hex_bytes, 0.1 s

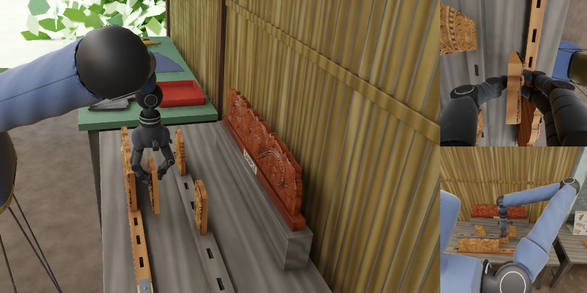R -182 692 1060, 0 100 1, -96 0 -27, 14, tips 0 -18 176, 15 18 178, -15 18 178. Base. Camera 898, 2 48 88, 100 -4 0

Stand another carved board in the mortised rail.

8308B581A800800800FFF800800800800800800800800800800800800
